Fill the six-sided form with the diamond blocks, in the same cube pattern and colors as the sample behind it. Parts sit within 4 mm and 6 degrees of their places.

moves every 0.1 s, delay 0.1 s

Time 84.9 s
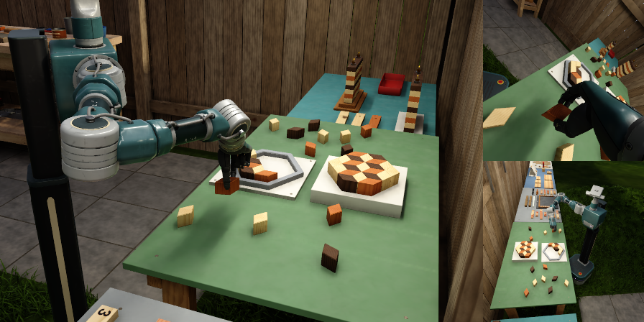C525 R495638524500600499513501599030t515524624i524569626m506568625r490541557l478541552e438582443

R523495567501507499500
R523497568500507499500
R523500568500507499500e561494544
R524502568500507499500e558493549
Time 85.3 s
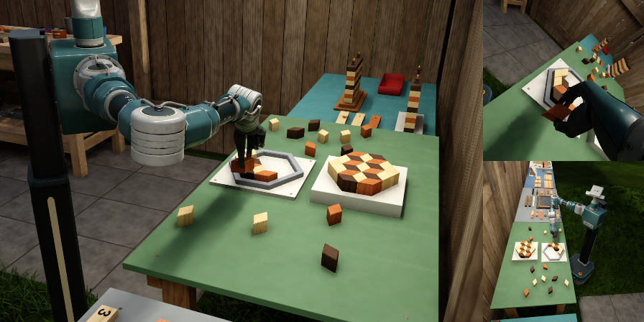C525 R505636551500600500522500598030t515524624i524569626m506568625r490542556l478542551e465581455

R524505567500507499500e552496552
R523507565500507499500e545498554
R520508557501506499500
R516509546501505499500
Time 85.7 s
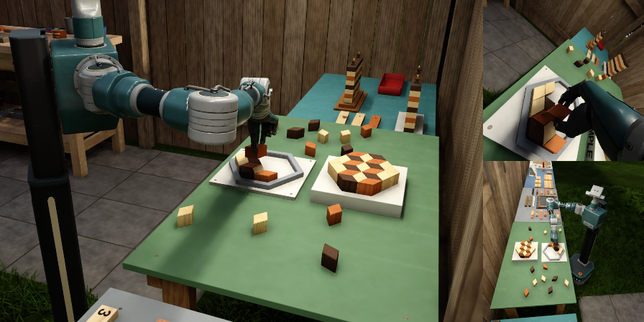C525 R515638579500600500531500595030t515524624i524569626m506568625r490542556l478542551e488579477

R511509531500504499500
R507508520
R503505510500501499500
hold
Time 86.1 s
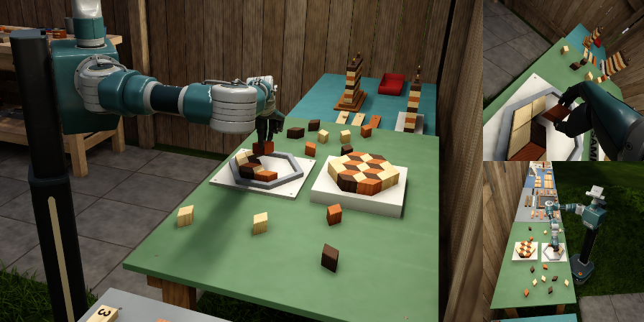C525 R521641593500600500535500594030t515524624i524569626m506568625r490542556l478542551e496580490

hold
hold
hold
hold
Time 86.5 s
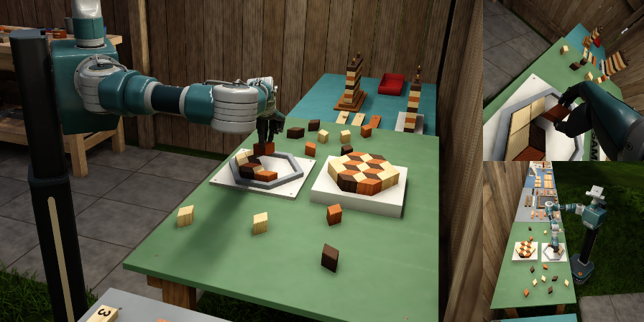C525 R521642594500600500536500593030t515524624i524569626m506568625r490542556l478542551e496580491

R499500500
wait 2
R498499500
hold
R499500500
R499506500501500500500
R499513500502500501500
R499518500
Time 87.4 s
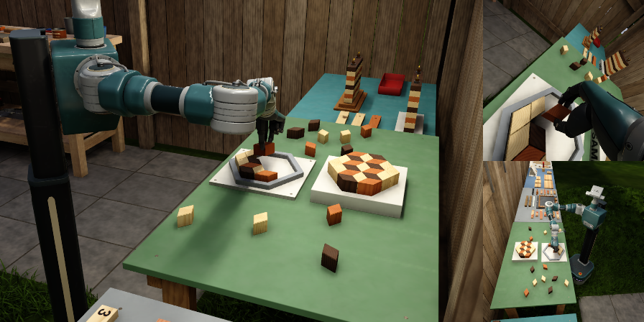C525 R521643593500600501536499593030t515524624i524569626m506568625r490542556l478542551e496581491

R499519500
R498516501
R498512501
R499506501
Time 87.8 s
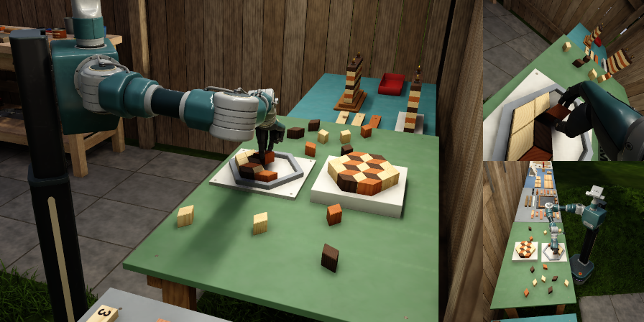C525 R521650593499600502536498593030t515524624i524569626m506568625r490542556l478542551e496585491

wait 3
R499501500t500506499i500497499m500498499
Rt499500500i500499500m500499500
R499501500498501500500t500499500i500501500m500501500
R499500501496501501500t500498500i500502500m500502500
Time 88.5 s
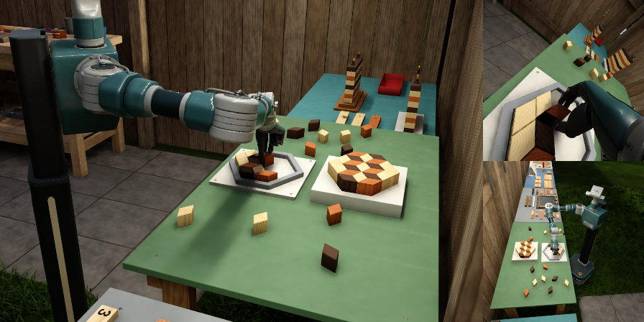C525 R521652593499600502536498593031t515523624i524569625m506569625r490542556l478542551e496586491

R501498502492504503500t500498500i500503500m500502500e506490513
R503496502487509504500t500497500i500503500m500503500
R508495503485518506500t500496500i500506500m500505500r500500503l501498502
R511496501487525506500r500499504l500499503
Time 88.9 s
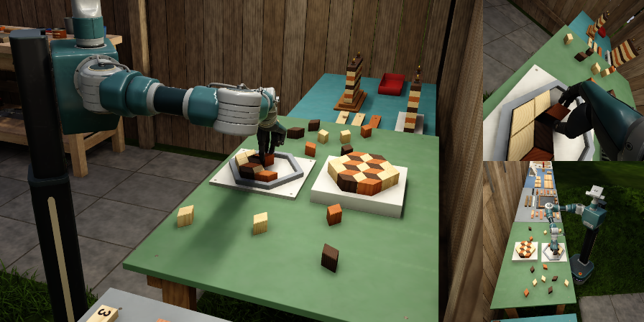C525 R522651593495600492541509591037t515520624i524572626m506572625r490542556l478542551e498582496

R510497497491525505500i500503500m500503500r501497504l501498505
R505498494496520502500r500499505l500499504
R494499492499511501500r500500504
R485499491r500501503l500500502
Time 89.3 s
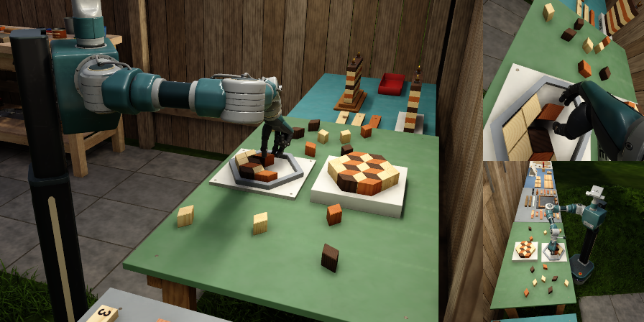C525 R525650592484597482566524571044t515517624i524577626m507576625r490540561l478540556e500580503

R481499491r500500502e497497491
R483500493r500500502l501500502
R489500497
Rr500500501
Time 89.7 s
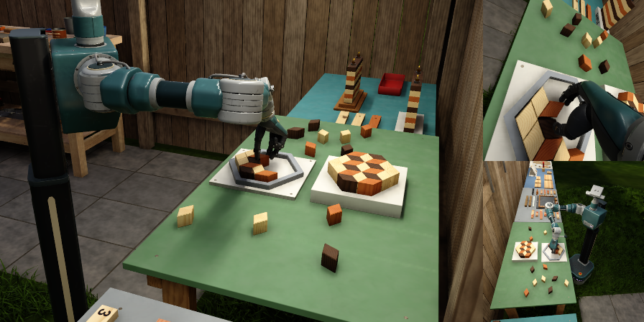C525 R520650588483597483569524569044t515517624i524577626m507576625r490540565l478539558e499579499

R500499503
R502497505
R503488505
R502480504
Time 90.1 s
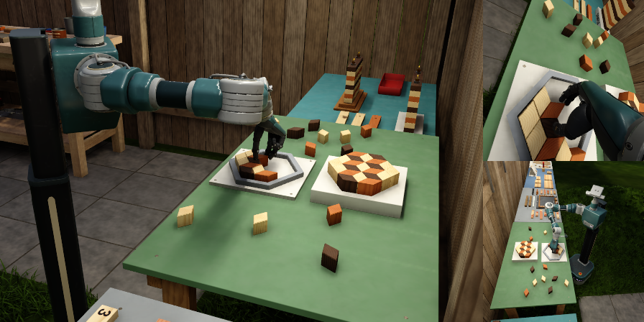C525 R519650589483597483569524569045t515517624i524577626m506576625r490540566l479539559e499579500

R500483502
hold
hold
hold
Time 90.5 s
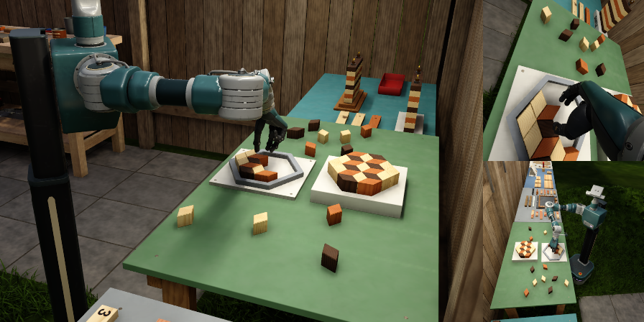C525 R520644589483597483568524569044t515517624i524577626m506576625r490540566l479539559e499577500

R501499492500502499500t500498500i500502500m500503500
R504498482501505498500
R507496468502509497500t500498500m500502500
R510495457503511496500e481498458
R513494446504514495500e474498451
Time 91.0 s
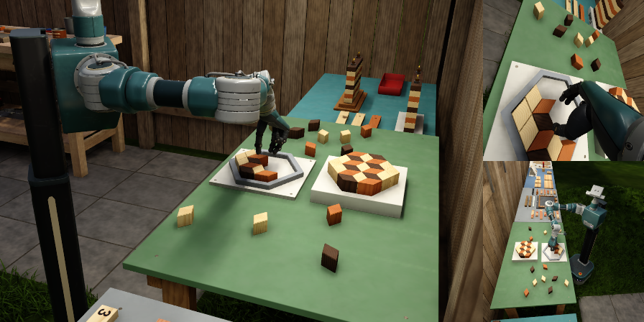C525 R522644583484598485573522564048t515515624i524578626m506579625r490540566l479539559e497577493

R514493438504516495500
R515494434503517495500
R515497434502517495500
R516500435501517495500
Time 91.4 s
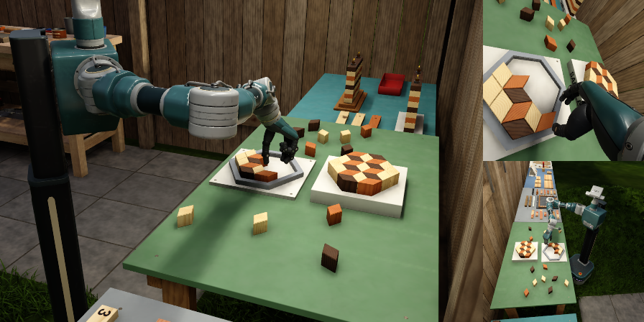C525 R528641558489599494587513548049t515515624i524578626m506579625r490540566l479539559e484577472

R516502435501517495500e461504465
R516503434501517496500
R516503434501517496500
R516504434500517496500
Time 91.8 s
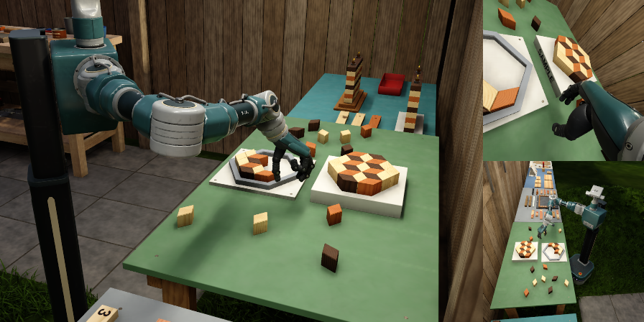C525 R535642531494600498596506526049t515515624i524578626m506579625r490540566l479539559e468580457

R516504434500518497500
R516504435500518497500
R516504435500517497500
R516504435499517498500
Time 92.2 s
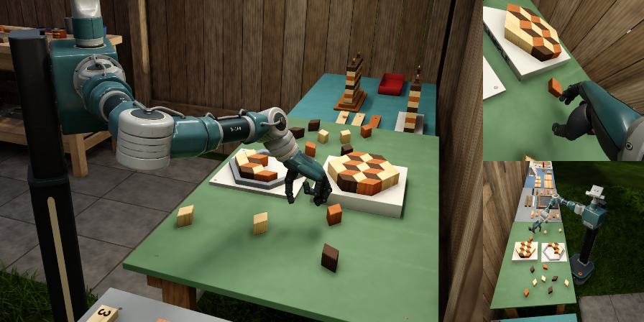C525 R542644504498600500600502502049t515515624i524578626m506579625r490540566l479539559e456582450

R515506436499517499500
R514506444499515499500
R511506453500512499500
R508505467500509499500
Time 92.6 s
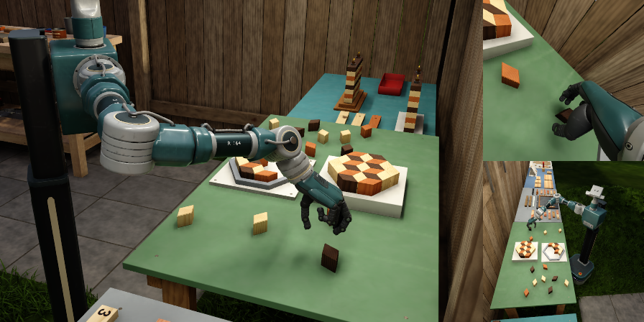C525 R548647478500600500598500479049t515515624i524578626m506579625r490540566l479539559e450582447

R505504477499506499500
R502502489499503499500
hold
hold
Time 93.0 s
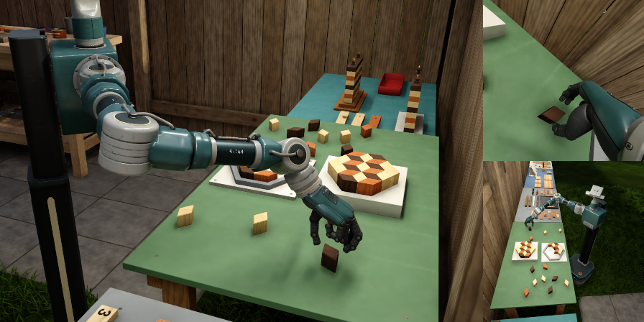C525 R551649467501600500595499470049t515515624i524578626m506579625r490540566l479539559e450582447

hold
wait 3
R498498502
hold
hold
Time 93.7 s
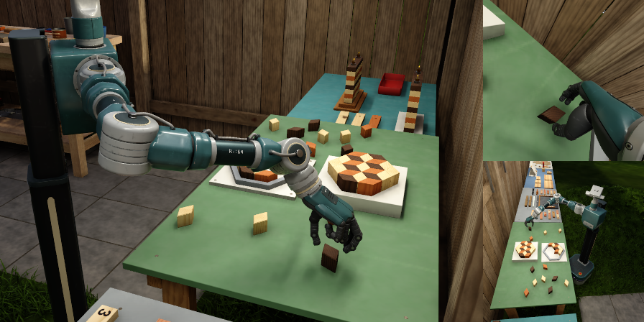C525 R551648467501600499595499470049t515515624i524578626m506579625r490540566l479539559e450582447

hold
R499508500t500503500i500497500m500497500
R499516500t500509500i500491500m500492500
R499518500t500502500i500498500m500498500
R499512501t501506499i499497499m500498499r500500499
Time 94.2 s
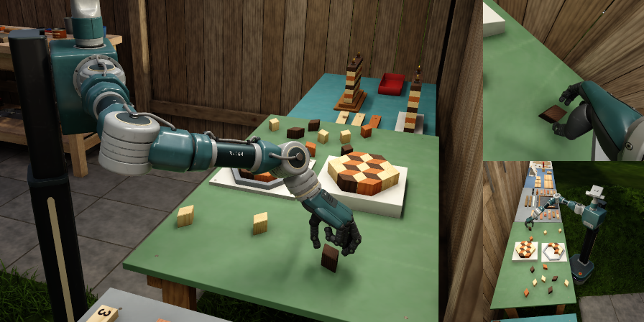C525 R551652467501600499595499470042t515518624i524575626m506576625r490540566l479539559e451582447

R498506501t500501500i500497500m500498500r500500501
Rt500503500i500495500m500496500
Rt500503500i500496500m500496500r500500501
R499498501t500504500i500497500m500496500
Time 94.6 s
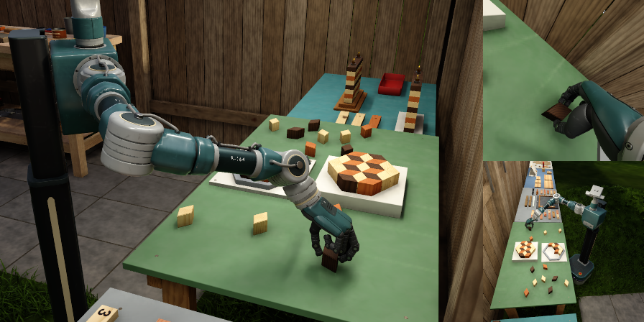C525 R551655467501600499595499470034t515522624i524570626m506572625r490540566l479539559e451583448

R499495501t500501500i500498500m499500500
R499491501t500506499i499496499m500499499r500500498l500500499
R499483500t501510498i499495499m500497499r500500497l500500497
R498476502t501511498i499495499m500496499r500500497
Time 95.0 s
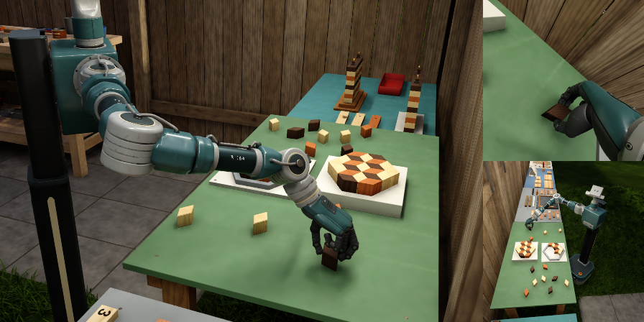C525 R551654467501600499595499470032t515523624i524569626m506570625r490540566l479540559e451582448

R496472512500499500500t501511498i500493499m500495499r500500497l501500498
R494472526500498500500r500500497l501501498
R490478546500496500500m500495499r500500497l501501498
R486486561500494500500t501511498i499493498r500500497l500500498
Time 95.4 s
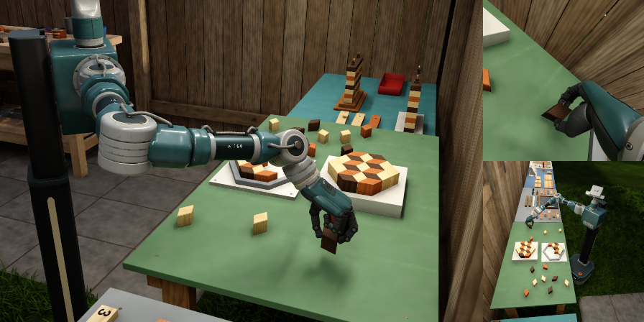C525 R550644472501600499596499471030t515524624i524569626m506570625r490540562l479540556e450582447

R484492569500492501500r500500497l500500498
R484493570500493501500
R484494570500493500500r500501498l500501498
R484494570500493500500
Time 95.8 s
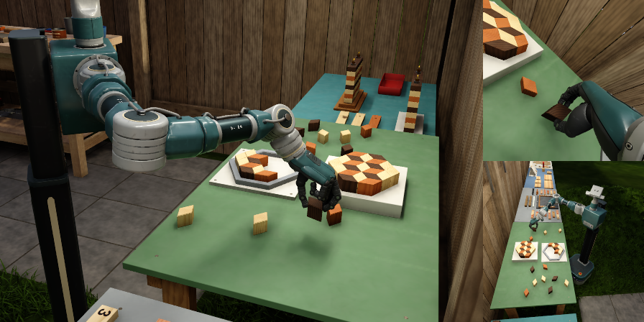C525 R545639498501600499598499480030t515524624i524568625m506569625r490540559l479540553e456582450

R484494569500492500500
R484494569501493500500t502512498r499501499l500501499
R484495569500493500500
R484495570500493500500
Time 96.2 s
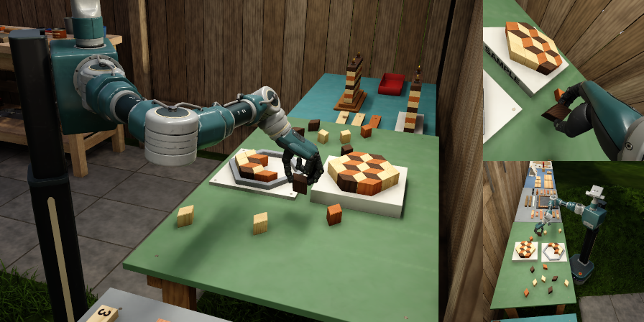C525 R539637526501600500599499490030t515524624i524568625m506569625r490541557l478541552e469583458

R484496570500492501500r500501499
R484497569500493501500
R484500569501493500500
R484503569501493500500
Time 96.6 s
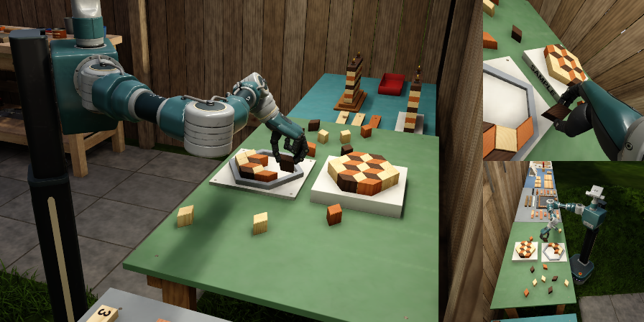C525 R533636554500600500600500500030t515524625i524568625m506569625r490542556l478542551e486585474

R484506569500493500500
R484506568500493500500
R486507559500494499500
R489507547500495499500
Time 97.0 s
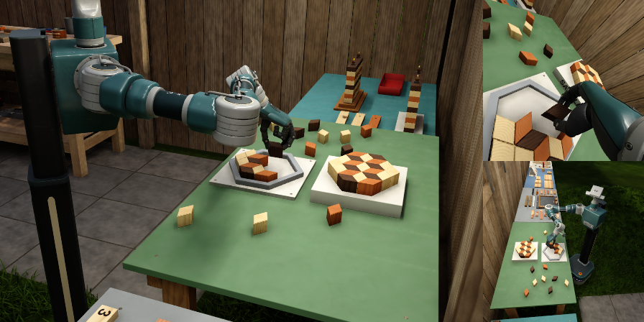C525 R527638583500600500600500510030t515524625i524568625m506569625r490542556l478542551e498588497

R492508532501496500500
R494507521
R497504510
R498501504
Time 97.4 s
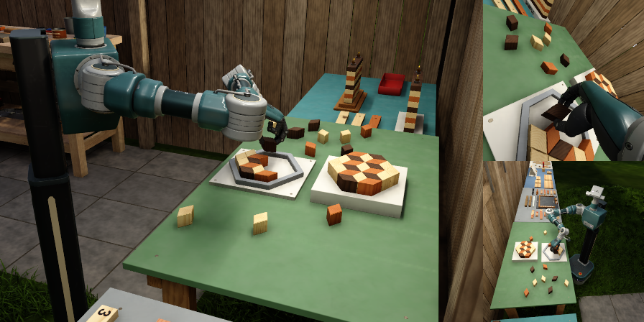C525 R524641598500600500599500515030t515524625i524568625m506569625r490542556l478542551e501592510

Re504451506
hold
R499501500
R499507500
R498514499
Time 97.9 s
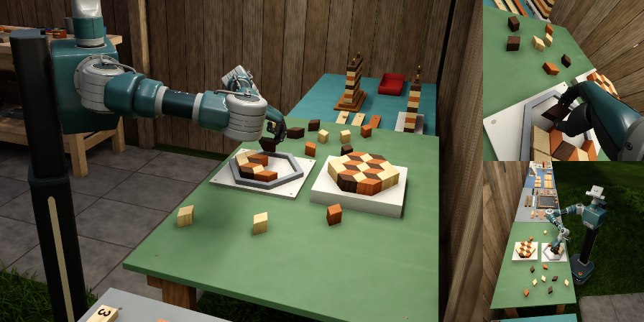C525 R524642599500600501599500515030t515524625i524568625m506569625r490542556l478542551e502592511

R498519499
R499519499501500500500
R499516500
R499511501
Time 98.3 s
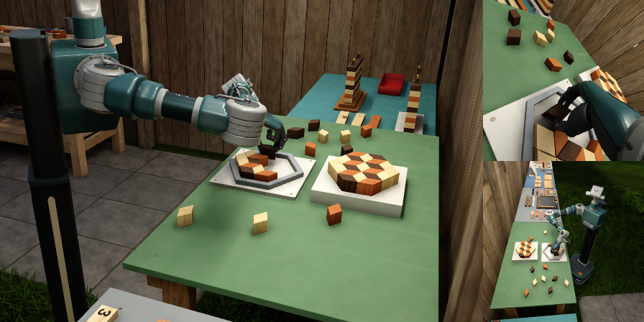C525 R524649598500600501599500515030t515524625i524568625m506569625r490542556l478542551e501596510

R498506501
hold
hold
hold
